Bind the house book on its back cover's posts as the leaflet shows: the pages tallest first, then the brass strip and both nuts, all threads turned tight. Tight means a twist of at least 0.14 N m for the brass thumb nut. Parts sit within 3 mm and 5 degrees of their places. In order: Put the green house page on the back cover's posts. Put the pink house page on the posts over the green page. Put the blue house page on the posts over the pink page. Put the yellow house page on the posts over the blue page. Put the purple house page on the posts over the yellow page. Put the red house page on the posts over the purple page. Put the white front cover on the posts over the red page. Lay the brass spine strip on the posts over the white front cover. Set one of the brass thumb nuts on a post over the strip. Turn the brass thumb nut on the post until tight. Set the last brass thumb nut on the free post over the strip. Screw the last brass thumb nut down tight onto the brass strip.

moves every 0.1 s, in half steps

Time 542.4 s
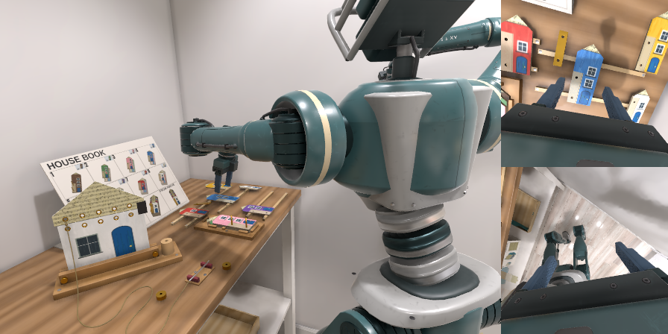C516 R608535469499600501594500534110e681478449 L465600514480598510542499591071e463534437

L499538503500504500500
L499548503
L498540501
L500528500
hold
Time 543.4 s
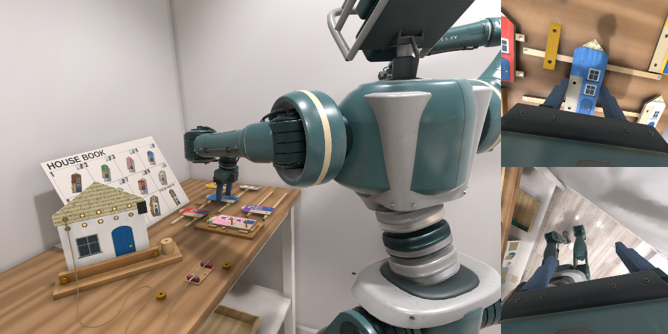C516 R608535469499600500594500534110e681478449 L465610515480598510544500590058e465538438

hold
hold
hold
hold
L500500500500500500490
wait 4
L500488500
L500474500
L501450497
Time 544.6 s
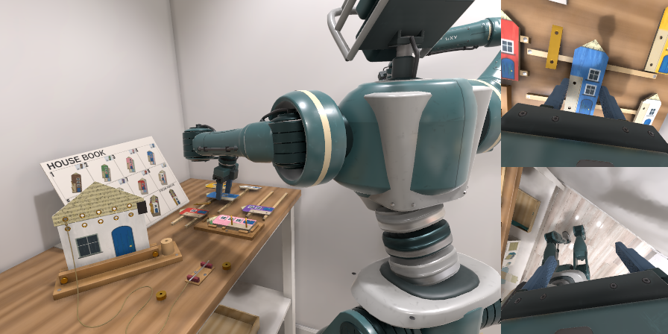C516 R608535469499600500594500534110e681478449 L465606515480598510544500590057e465537437

L502434492
L511438475498498501500
L520456455
L531480435
L538494416500500500500
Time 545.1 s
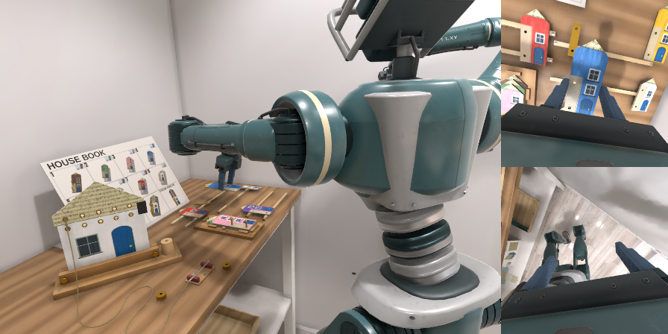C516 R608535469499600500594501534110e681478449 L471594503480597510544500590057e458531431

L542502407500498500500
L544504406500498500500
L546506405
L546506405498498501500
L539504414
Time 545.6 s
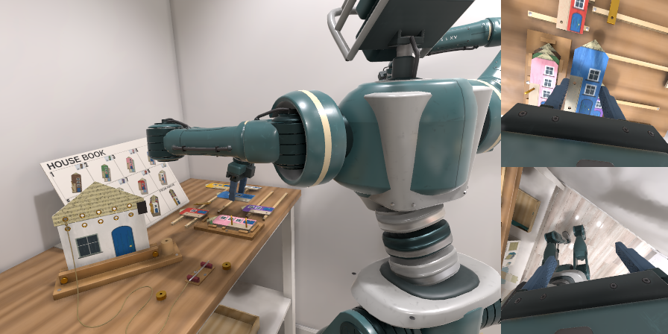C516 R608535469499600500594501534110e681478449 L483595479479597510542500591057e449531417

L535504423
L525504445
L517504466
L507502484
hold
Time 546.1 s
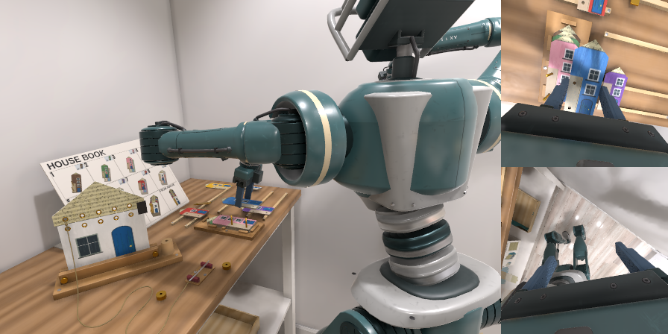C516 R608535469499600500594501534110e681478449 L488595468479597509542500591057e447531411

hold
hold
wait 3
L497500490
L491500477
L482502459
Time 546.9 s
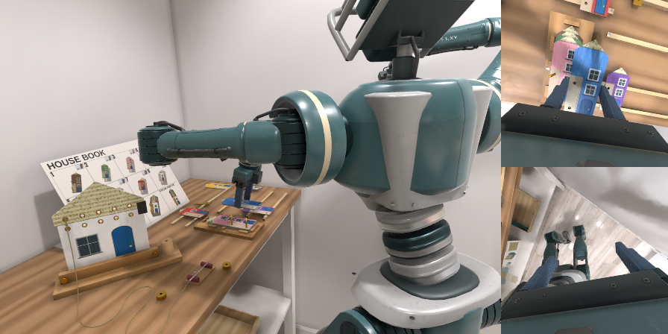C516 R608535469499600500594500534110e681478449 L487595466479597509542500591057e446531409

L478502448
L482504455499500498500
L488506468
L492512484
L497514495
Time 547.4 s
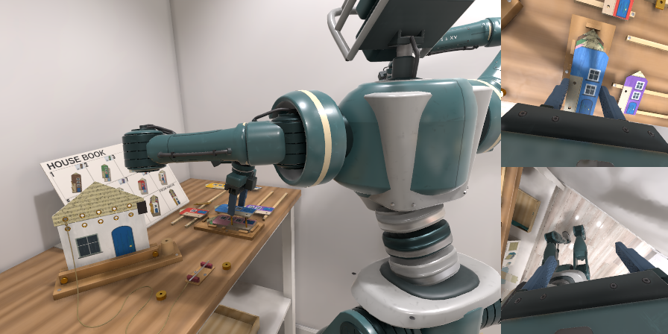C516 R608535469499600500594501534110e681478449 L483597456480598509542500591057e443532398

L500514500
L501510502
L501510502
hold
hold
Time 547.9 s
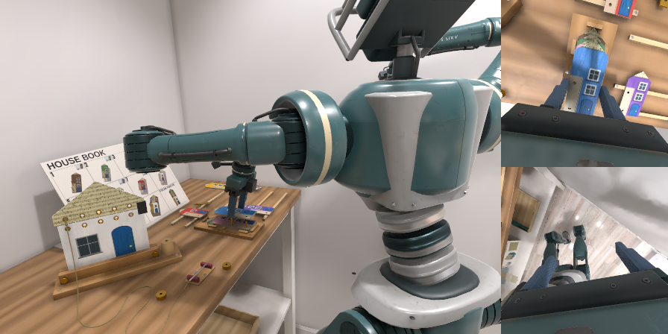C516 R608535469499600501594501534110e681478449 L483598456480598508542501591057e443532399

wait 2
L500498500
L501488502
L503482510
L511482519
L519488540501500502500
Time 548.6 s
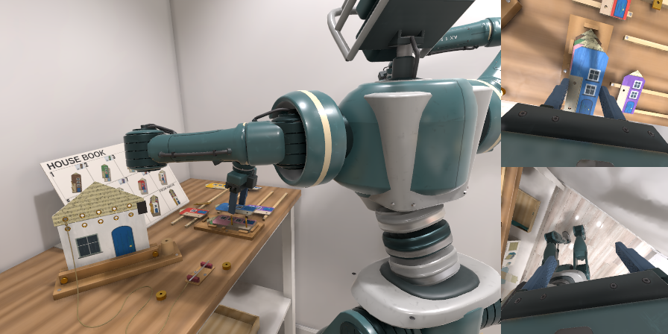C516 R608535469499600501594500534110e681478449 L484595458480598509542500591057e444531400

L526496555
L524500551
L516500535
L508498516
hold
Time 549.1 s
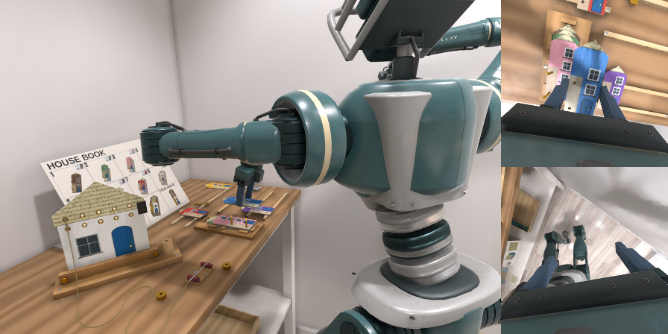C516 R608535469499600501594500534110e681478449 L489594468479597509542500591057e447532412

L501500502
hold
hold
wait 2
L496500489
L488502477
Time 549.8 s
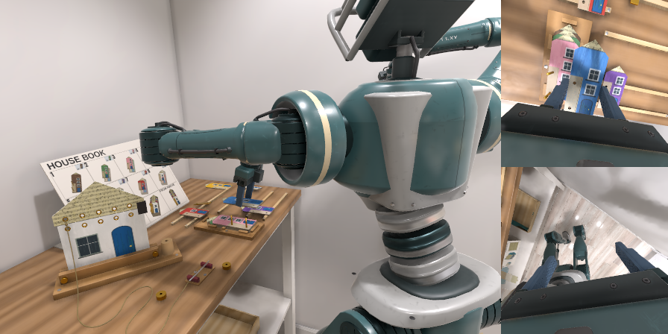C516 R608535469499600500594501534110e681478449 L488594467479597509542500591057e447532411

L480504459501502502500
L473506447
L476508452
L483510464
L491512482
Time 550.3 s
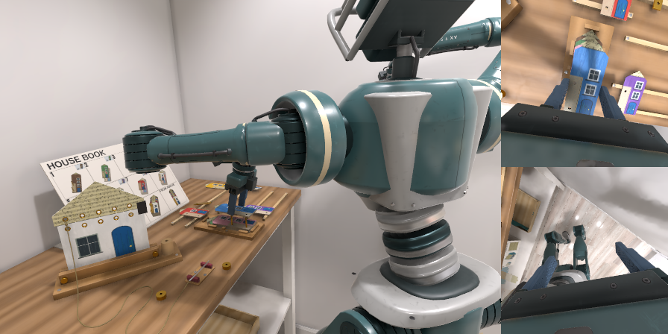C516 R608535469499600500594501534110e681478449 L483596456479597510543500590057e443532398

L497514495
L500514500
L501512502
hold
hold
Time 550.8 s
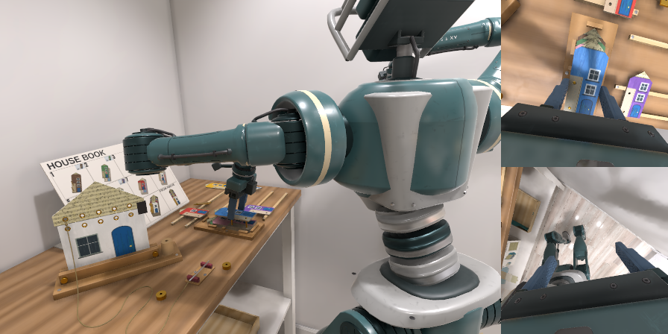C516 R608535469499600500594500534110e681478449 L483599456479597510543500590057e443533398

hold
hold
L500500500
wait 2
L500506500
L500514500e499496503
L501524502
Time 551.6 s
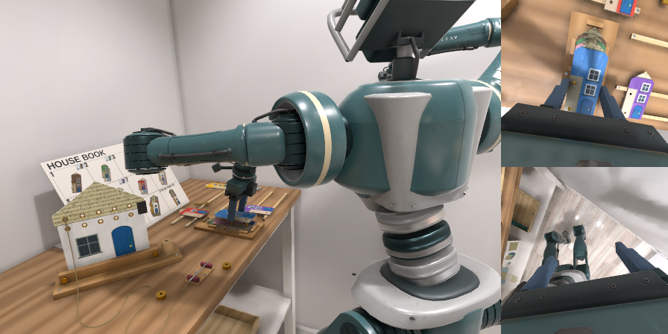C516 R608535469499600500594500534110e681478449 L483600456479597510543500590057e443533398

L501530502
L501536502
L499532503501500497511
hold
L501502502
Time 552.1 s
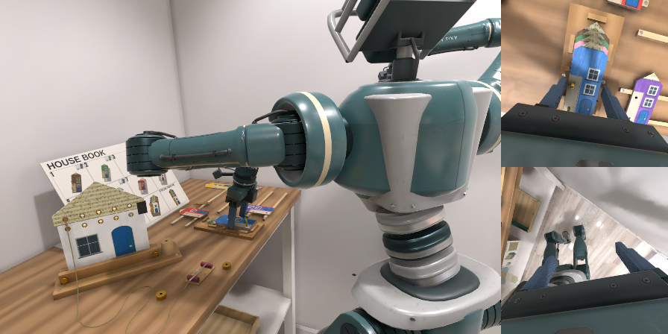C516 R608535469499600501594500534110e681479449 L483606456479597510543501590068e444535399

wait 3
L500500500
hold
hold
R491500496 L500490500
R476502491 L500478500
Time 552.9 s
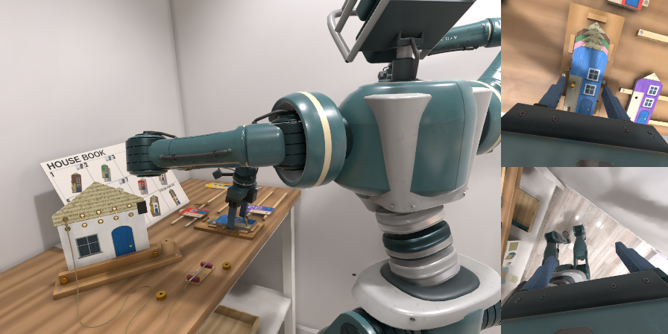C516 R607535468499600500594501534110e680478449 L483605456479597510543501590068e444534399

R455502483 L499460498
R437502477 L499450498
R429504475e433456524 L499456498
R429504475e435472539 L500472500
R446502481e452486536 L500486500
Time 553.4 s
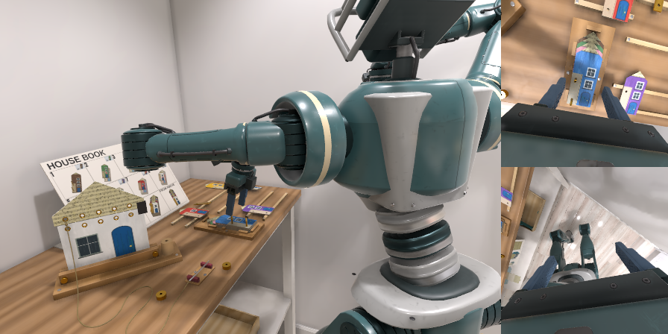C516 R591536463500600501594500534110e665467454 L483595456479597510543500590068e443531398

R467502487e471494522
R485500495e487500510 L500500500
hold
R500500500
hold
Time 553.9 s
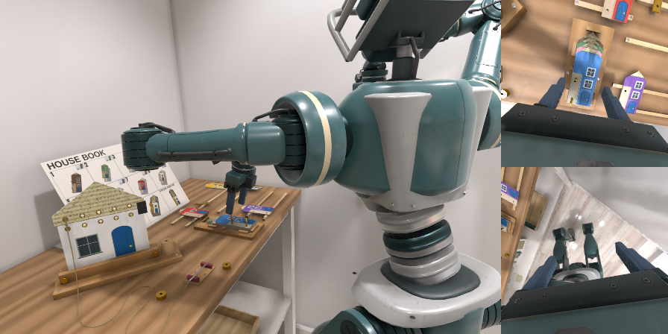C516 R587536461499600501594500534110e661467457 L483594456479597510543500590068e443530398

B501500499
B507498489
B518496472
B530493455
B538491444
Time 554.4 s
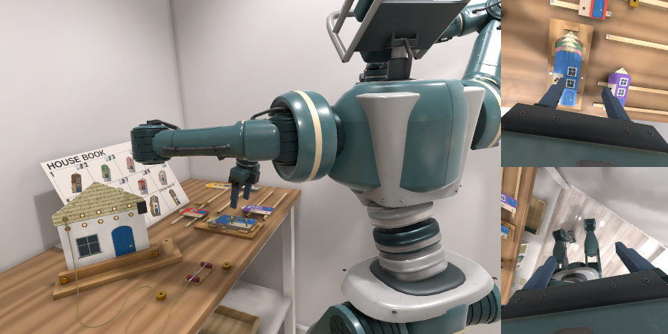C516 R591536467499600501596500527110e665467457 L487594470480597512550500587068e443530415

B540490440
B537490444
B529493456
B518496473
hold
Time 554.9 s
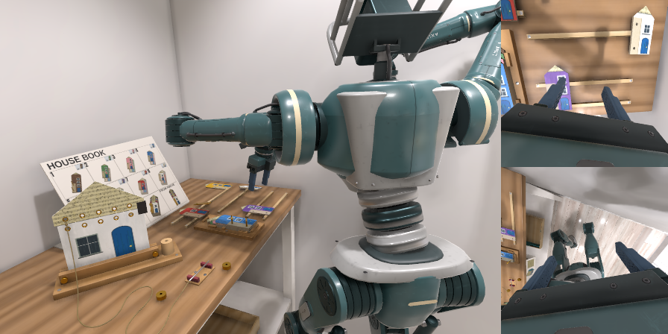C516 R604536482499600500600501509110e674467459 L502594503482597514564501576068e449530457

hold
hold
hold
hold
hold
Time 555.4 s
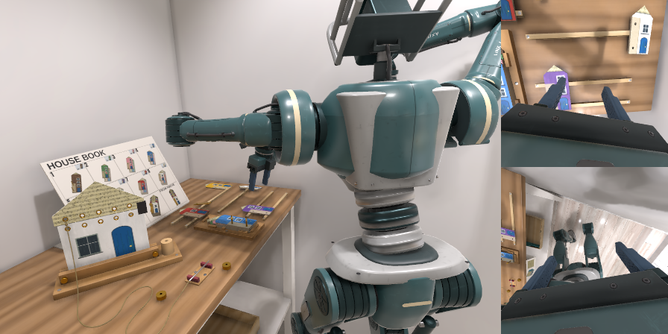C516 R604536481499600501600500509110e674467458 L502594502482597515564500576068e449530456

hold
R500492500 L492502510500498500503
R500480500e507508508 L481502523500496500500
R498462501e511512510 L465504542500494500500
R499448503e507506500 L452506559499490498500
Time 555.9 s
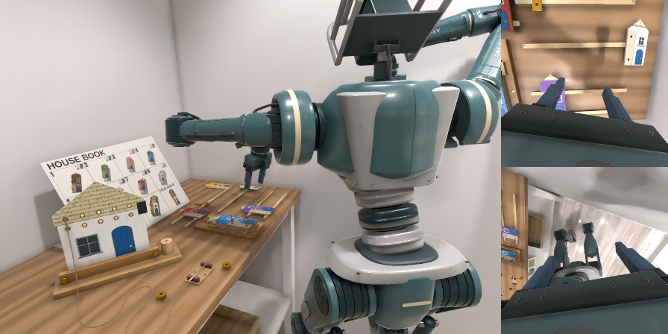C516 R604530481499600501600501509110e675468459 L496595509481597514562501579071e448530456

R501442502 L441508573499488498500
R500442500 L436510580500488500500
R500456500 L434510584500486500500
R498474501 L432510585502486499500
R498488501 L432510585502486499500
